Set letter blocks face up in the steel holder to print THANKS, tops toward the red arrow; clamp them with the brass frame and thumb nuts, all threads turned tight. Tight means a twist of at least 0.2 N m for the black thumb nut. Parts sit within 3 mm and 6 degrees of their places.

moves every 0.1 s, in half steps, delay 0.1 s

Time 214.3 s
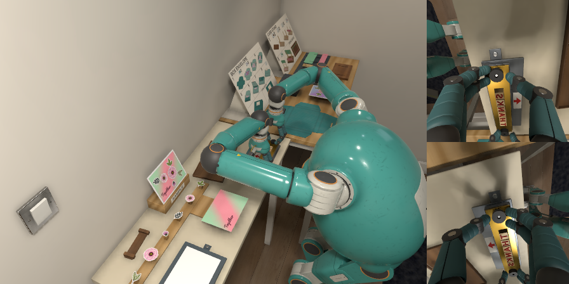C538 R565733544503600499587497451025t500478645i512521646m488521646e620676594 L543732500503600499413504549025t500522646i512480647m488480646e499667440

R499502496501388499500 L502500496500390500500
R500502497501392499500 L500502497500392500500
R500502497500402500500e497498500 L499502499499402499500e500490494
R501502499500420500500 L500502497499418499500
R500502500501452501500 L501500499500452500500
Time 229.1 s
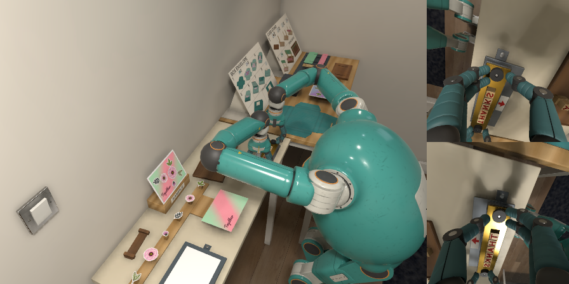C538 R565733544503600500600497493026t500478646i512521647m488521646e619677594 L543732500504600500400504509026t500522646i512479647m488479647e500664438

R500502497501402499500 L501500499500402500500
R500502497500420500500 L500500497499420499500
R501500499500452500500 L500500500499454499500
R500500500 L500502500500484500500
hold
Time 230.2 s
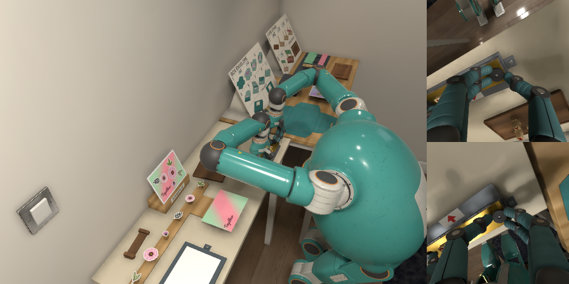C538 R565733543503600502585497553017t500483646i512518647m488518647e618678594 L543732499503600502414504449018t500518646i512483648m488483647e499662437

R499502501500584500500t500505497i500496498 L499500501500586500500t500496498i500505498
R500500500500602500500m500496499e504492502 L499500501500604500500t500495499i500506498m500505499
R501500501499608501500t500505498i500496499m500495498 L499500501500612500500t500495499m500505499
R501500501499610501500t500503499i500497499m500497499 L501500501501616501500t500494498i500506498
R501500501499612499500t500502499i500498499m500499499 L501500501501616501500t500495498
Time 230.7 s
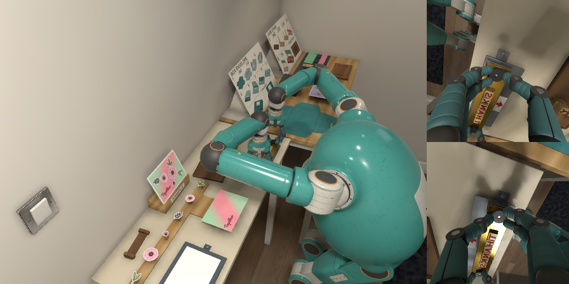C538 R565733544503600500595497470014t500485644i512516646m488516646e620677594 L543732500504600499406504535015t500516645i512484647m488484647e500666439

R501500501497612500500t500503500i500497500m500498500 L501500501500616500500e503504509
R501500501499612501500i500498500 L501500501500616500500i500505498
R503500500500610500500 L503500500500616500500t500496499i500504499
R501502499499610499500t500504499i500497499e506492500 L501500499500616500500m500504499
R501502499497612500500 L503500500501616499500
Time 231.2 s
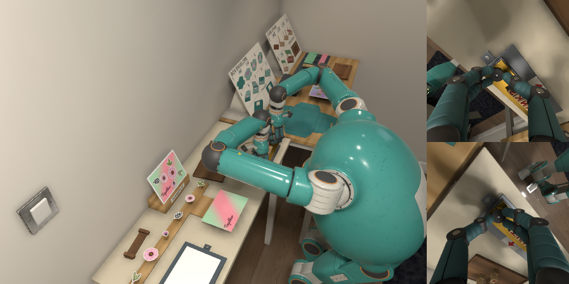C538 R566733544501600497532497405014t500484645i512515646m488515646e622676594 L544732500501600496477504597015t500517645i512484646m488484647e500668441

R503502497499612501500m500498499 L503500500501616499500t500495498i500503499m500503499
R503502497500610500500 L501500499501616501500e500498500
R501502499497610500500 L503500497501616501500t500496499
R503502497499612501500 L503500497500616500500i500503499
R502502496500612500500 L500500497500614500500
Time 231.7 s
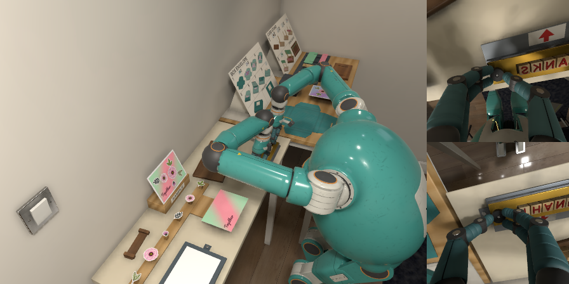C538 R566733544498600497427497432013t500484645i512515646m488515646e624674594 L544732500497600498582504557015t500517645i512484647m488484647e500669442

R500502497497612500500t500505499 L500500497500616500500
R500502497497612500500t500504499e497496500 L500500497500616500500i500503499m500502499
R499502496499610501500 L500500497500616500500t500497498i500502499
R499502496500612500500 L499500496501616499500t500497499e496502490
R499500496500612500500t500503499 L497500497500616500500
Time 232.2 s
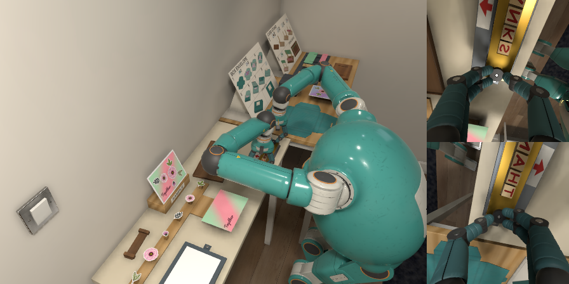C538 R566733544497600500402497519013t500485645i512515646m488515646e623674594 L544732500496600501593504464016t500517645i512484647m488484647e500671441

R497502497499610501500i500498500 L497500497500616500500t500495498i500505498m500505498
R497502497499610501500e490496498 L497500497500614500500t500494497i500506498
R497502497497612500500 L499500499500600500500m500506498
R496502498499610499500 L499500499500582500500t500495498
R497502500500598500500t500502500m500498500 L500500500500548500500t500498500i500505499m500504499
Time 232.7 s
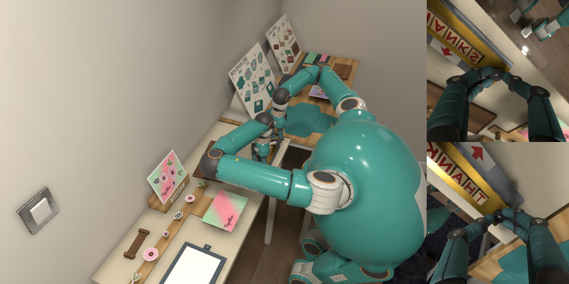C538 R566733543499600503477497597013t500485645i512515647m488516646e620674594 L544732499499600503510503401013t500515644i512484646m488485646e498672438

R497502500500580500500 L500500500500516500500
R500502500500548500500t500501500
R500502500500518500500i500499500m500499500 Lt500497499
Rt500500499
hold
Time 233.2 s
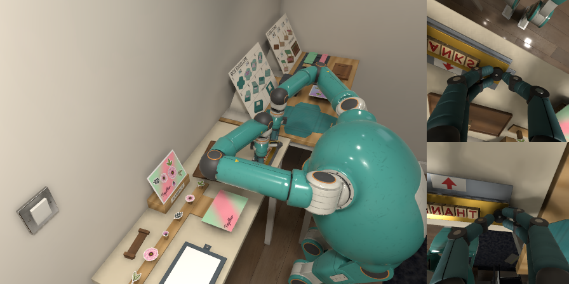C538 R565733543500600503525497597013t500485645i512515647m488516646e619675593 L544732499500600503496503400014t500516645i512484647m488485646e498673438

R500500500500500500500
hold
Rt500500501
hold
R500500500
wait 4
R501502499500490500500i500499500m500499500 L500500500500492500500t500499499i500502499m500502499
R501502499500474500500i500501500m500501500 L500500500500478500500t500501500i500499500m500499500
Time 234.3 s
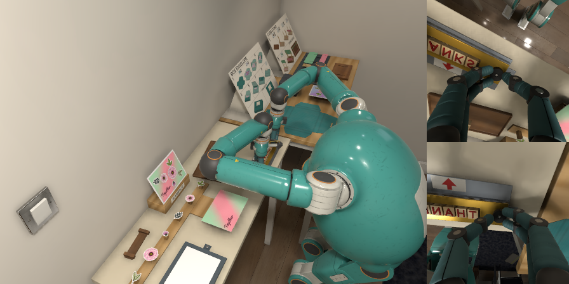C538 R565733543500600503525497597014t500484646i512515647m488516646e619675594 L544732499499600503497503400014t500516645i512484647m488485646e498672438

R503500500500440500500t500498500i500502500m500502500 L501500499500442500500t500502500i500498500m500498500
R503498500500408500500t500497500i500503500m500504500 L503498500500406500500t500503500i500497500m500497500
R501500501501392499500t500495500i500504500m500505500 L501498501500388500500t500504500i500496500m500497500
R501500501501390499500t500495500i500504500m500505500 L500500503500386500500e505492512
R501500501500388500500m500502500 L500500503500384500500i500497500m500498500
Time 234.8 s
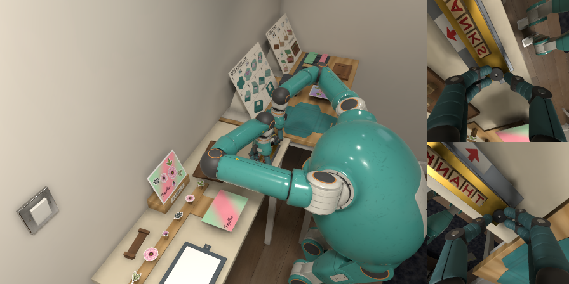C538 R566733543499600503454497589022t500481646i512519647m488520646e620675594 L544732499497600502564504424021t500519645i512481647m488481646e499672439

R503498503500390500500e515492502 L501498501500384500500t500501501
R501500501501390501500 L501500501499386499500t500501501i500499500m500499500
R501500501503390500500 L500500503499386499500t500501501e504492507
R500500503501388499500 L500500503500384500500t500501500
R500500503501388499500 L500498503500386500500
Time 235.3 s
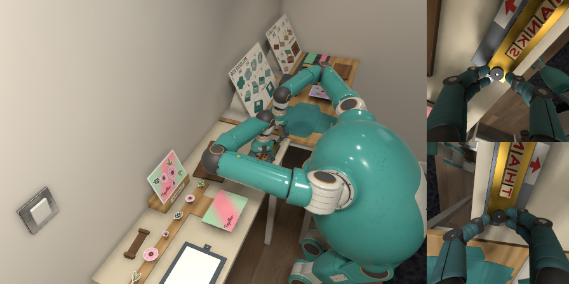C538 R566732544497600500400497495026t500478646i512521647m488521646e624674594 L544731500497600499595503531025t500522646i512479647m488480647e500670442

R500500503500388500500 L499500501500386500500
R497498503500390500500 L497500503500384500500e501492501
R497500503501390499500 L497500503500386500500
R499500501503388500500e493502498 L496500501499386499500
R499500501501388501500 L497500500499384499500
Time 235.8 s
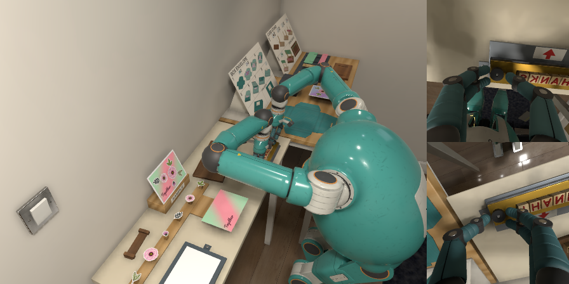C538 R566732544499600497454497411026t500478646i512521647m488521646e624675594 L544731500500600497519503598026t500522645i512479647m488480647e500669442

R497500500500388500500 L497500500499384501500
R497500500501388499500 L497500500499386501500e497486491
R497500500501390499500 L499498499500386500500
R499498499503388500500e487502498 L499498499500384500500
R499500499501388501500 L497500497499386499500
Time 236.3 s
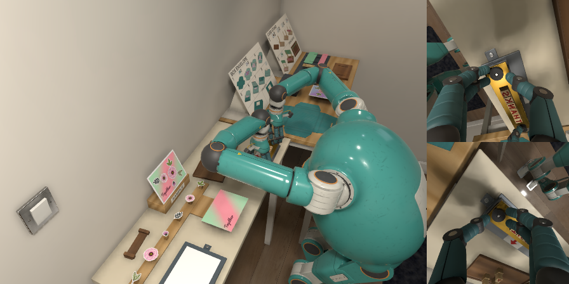C538 R565732544502600498554497416026t500478646i512521647m488521646e621677594 L543731500503600498422503563026t500522645i512479647m488479647e500666440

R497500497500390500500 L500500497499386499500
R497500497501390499500 L500502497500388500500
R499500499501390499500e490500498 L500502497500400500500e499486493
R500500497500390500500 L500502497500418500500
R500502497501402501500 L500500500500452500500
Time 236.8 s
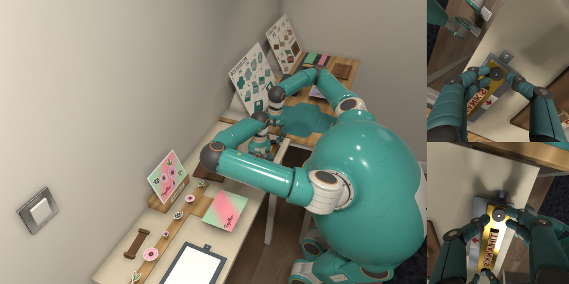C538 R565732544503600500600497503026t500478646i512521647m488521646e619678594 L543731500503600502404503473026t500522645i512479647m488479647e499664438

R501504499501418501500
R500500500500452500500
hold
hold
hold
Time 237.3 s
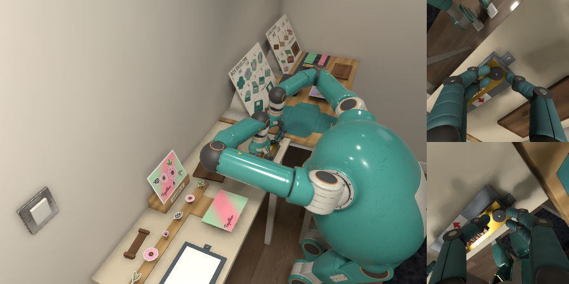C538 R565732544503600501592497540026t500478646i512521647m488521646e618678594 L543731500503600502406504466026t500522645i512479647m488479647e499664437

hold
hold
L500502500
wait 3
Rt500506500i500494500m500496501 Lt500495500i500506500m500505500
hold
Rt500506500i500494500m500495500 Li500506500m500505500
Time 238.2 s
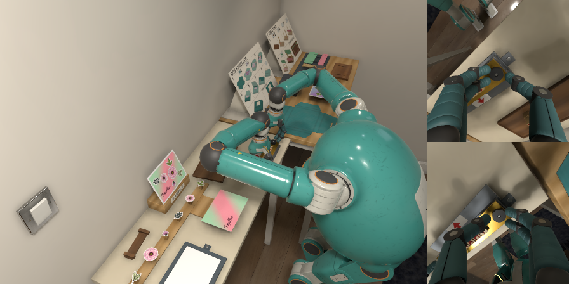C538 R565732544503600501592497540019t500482646i512518647m488519647e618678594 L543732500503600502406504466019t500519645i512482647m488482647e499664438

Rt500505500i500495500m500494500 Lt500495500i500501500m500505500
Rt500503499i500497499m500497499 Lt500496499i500504498m500503499
Rt500505498i500495498m500496499 Lt500495498i500506498m500503498
Rt500507497i500493497m500495498 Lt500494498i500507498m500505498
Ri500494498
hold
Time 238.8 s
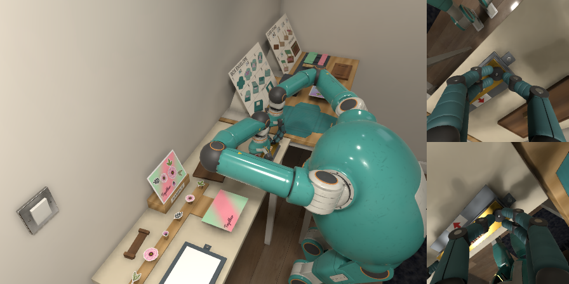C538 R565732544503600501592497540007t500489644i512514646m488513646e619678594 L543731500503600502406504466014t500516645i512484647m488485646e499664438

R499502499t500503499i500494498m500496498
Rt500504499i500493498m500495498
Rt500505498i500492498m500494498
Rt500506498i500492497 L500500500
hold
Rt500505498i500492497
Rt500504498i500493497m500495498 Li500505499
Ri500493498 Lt500495498m500504499
Rt500503499i500494498m500496499 Lt500494498i500506498m500505499
Lt500494498i500506498
Lt500494498i500507498m500506498
Lt500494497i500507497
Rt500502499 Li500508497m500507497
R499506499500506500500i500495498 L499506499500506500500t500494497
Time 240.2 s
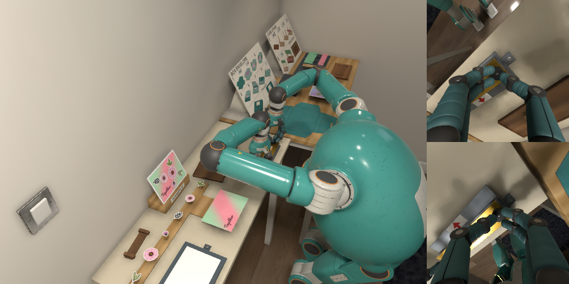C538 R565732544503600501592497540006t500490644i512514647m488513646e618678594 L543731500503600502406504466006t500511644i512487647m488487646e499663438

R499510499500516500500m500497499 L499510499500516500500
R500516500500538500500 L499516501500538500500i500508497
R499520501499566499500t500503499i500494498m500496498 L499522501499566499500t500493497i500509496m500508497
R499522501497584500500t500505499i500492498m500494498 L499524501499584499500t500491496i500510496m500509496
R500524503497590500500t500507497i500490497m500492497 L499526501499590501500t500489496i500511496m500510496
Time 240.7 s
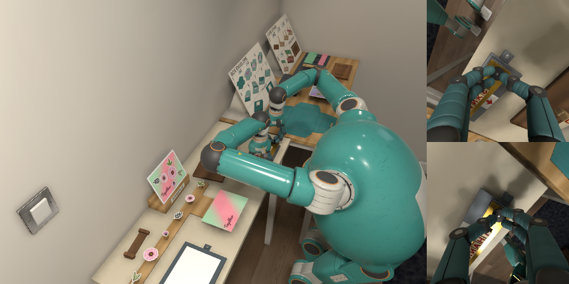C538 R565732544502600501599497513006t500490643i512514646m488513646e619679594 L543731500503600501400504494006t500511643i512487646m488488646e499665438

R501524501497592500500t500509497i500488497m500490497 L499526501499590501500i500512496m500511496
R501524501497592497500 L499526501499592499500t500488495i500513495
R501526501497590497500t500511495i500488496m500490496 L500526503499592499500t500487495m500512495
R501526501496592498500t500511496 L500526503499592499500t500486494i500514495m500513495
R501524501496592498500 L500526503499590499500
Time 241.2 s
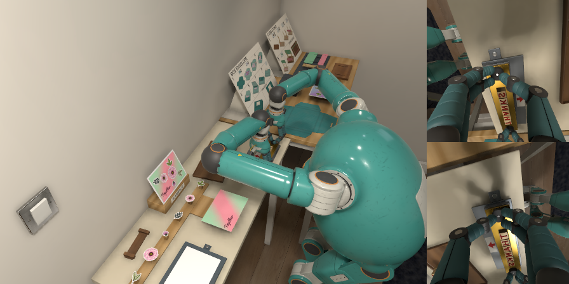C538 R565733544502600499570498429006t500489643i512514646m488512646e621679594 L543731500502600498435503576006t500511643i512487646m488488646e500668440

R501524501496590498500 L501526501500590500500
R501524501497592497500 L501526501500592500500
R503526500499592499500 L501526501499592499500
R503526500497592500500 L501526501499592499500
R503524500496586498500 L501526501500586500500
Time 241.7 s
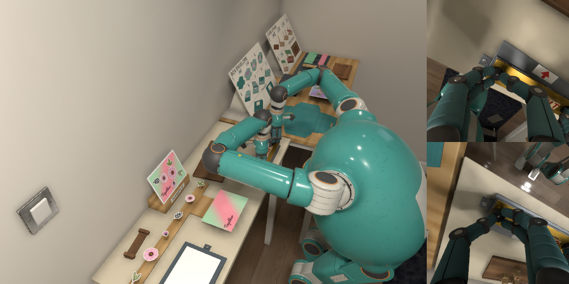C538 R566733544499600499493498400006t500489643i512513646m488512646e623678594 L544731500500600497513503599006t500511643i512487646m488487646e500669442

R503524500496572498500 L501526501500572500500
R503526500496552498500 L501526501499552499500
R501526499496526498500 L501526501499528499500
hold
hold
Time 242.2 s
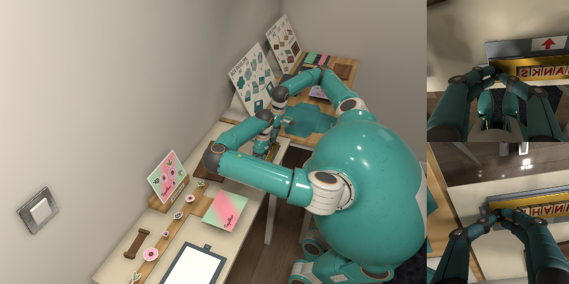C538 R566733544498600498449497414006t500490643i512514646m488512646e624678594 L544731500497600497557504582006t500510643i512486646m488487646e500670442

R501526499499504499500
R503526500499518499500 L500526500499518499500
R503526500496536498500 L500526500499542499500
R503526500496548498500 L499526499499554499500
R503526500496550498500 L500526497499556499500
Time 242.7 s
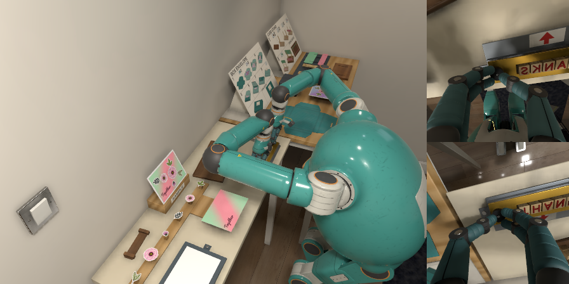C538 R566733544498600499439497421006t500490643i512514646m488513646e624678594 L544731500497600498568504573006t500510643i512486646m488487646e500670443

R503526500497550500500 L500526497499556499500
R503526500497550500500 L500526497499556499500
R501526499499552499500 L500526497499556499500
R501526499497550497500 L499528499499556499500
R501526499497534497500 L499528499499540499500
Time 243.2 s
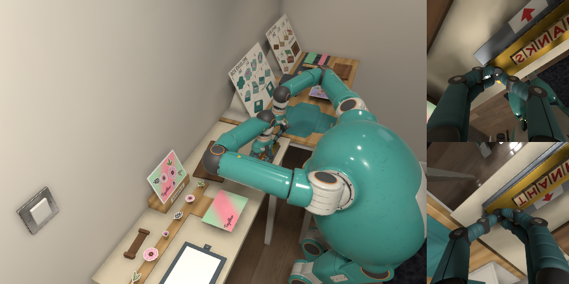C538 R566733544497600500409497460006t500490643i512514646m488513646e624679594 L544731500496600500596504527006t500510642i512486646m488487646e500671442

R501526499499516499500
hold
hold
R501526499496512498500 L499526501497510500500
R501526499496534498500 L499528501497526500500
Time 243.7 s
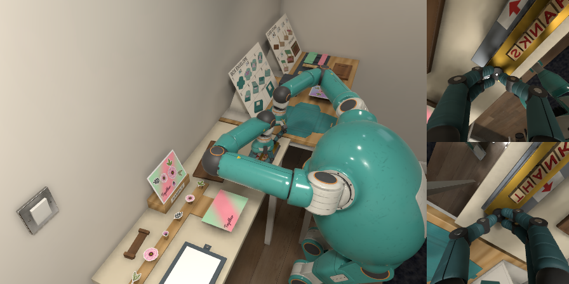C538 R566733544496600500405497469006t500490643i512514646m488513646e624679594 L544732500496600500599504516006t500510642i512486646m488488646e500671441

R501526499496544498500 L500528500499540499500
R500526497499528499500 L499526499499544499500
R499526499499512499500 L500526500499540499500
L499528501499524499500
hold
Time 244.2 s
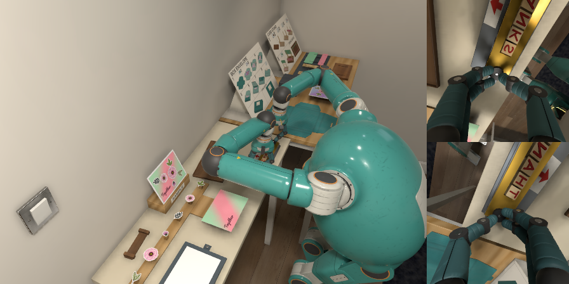C538 R566733544496600500401496491006t500491643i512514646m488514646e624679594 L544732499496600501599504485006t500509642i512485647m488488646e500672441

hold
R500514500t500508497i500489496m500491496 L499514501t500489496i500514494m500511495
R500504500t500498500i500498498m500499498 L499502501t500500499i500504497m500502498
R500502500t500484502i500511500m500511500 L499500501t500515503i500491500m500488501
Rt500480503i500516501m500516501 Lt500521503i500484500m500484501
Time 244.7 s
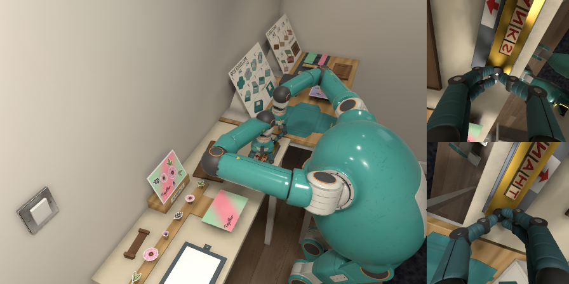C538 R566733544497600499400497491007t500490643i512514646m488514645e624679594 L544731500497600500599503484006t500511642i512486646m488488645e499672441

R501500499t500477502i500517501m500517501 L503500500t500523503i500483501m500482501
R500496500t500488501i500510501m500510501 L503498500t500513501
R500488500t500495500i500504500 L500490500t500505500m500494500
R500478500 L499478499t500500501
R503458506 L496456496t500499500
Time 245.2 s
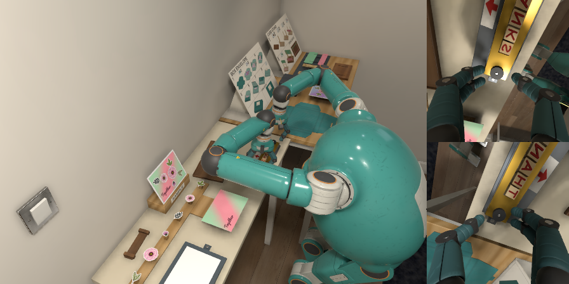C538 R566731544497600499400497492046t500468645i512531647m488531647e624678594 L544730500497600500598503483046t500533645i512469646m488470646e500671441

R507440513 L492438488
R513436523 L487434477
R519442535 L483442464
R519454535 L483454464
R516466529 L484466471
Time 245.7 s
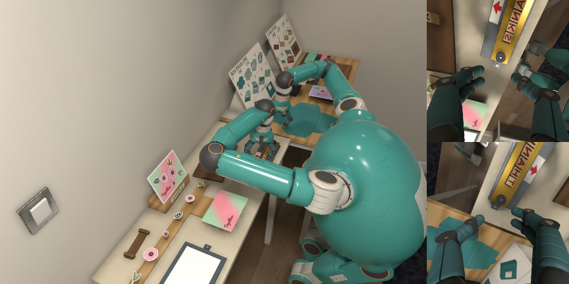C538 R569716549497600499400497492046t500468645i512531647m488531647e630670594 L542715494497600501598504483046t500532645i512469646m488469646e499662435

R511478520 L488478481
R505488514 L493488487
R501496507 L497496494
hold
hold
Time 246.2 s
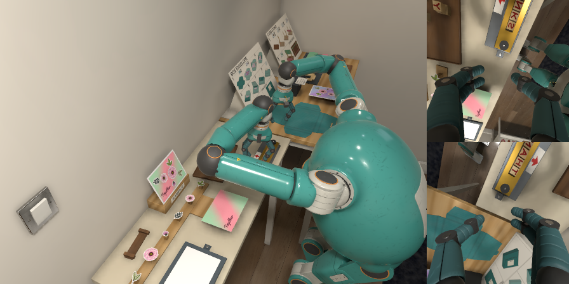C538 R571711554497600499400497492046t500468645i512531647m488531647e636666594 L539709489497600501598504483046t500532645i512469646m488469646e498660429

hold
hold
R500502500
hold
hold
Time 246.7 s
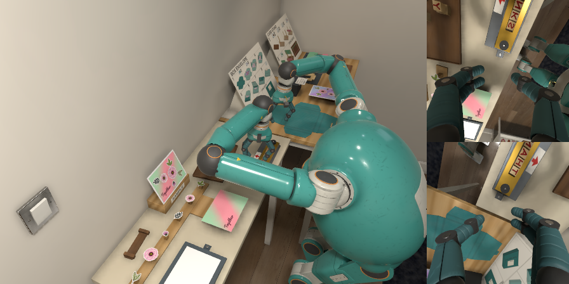C538 R571711554497600499400497492046t500468645i512531647m488531647e635666594 L539709489497600500598503483046t500532645i512469646m488469646e498660429

R500502500
hold
hold
hold
hold
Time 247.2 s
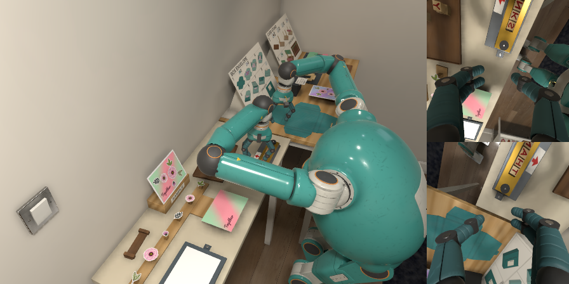C538 R571711554497600499400497492046t500468645i512531647m488531647e635666594 L539709489497600500598503483046t500532645i512469646m488469646e498660429

done
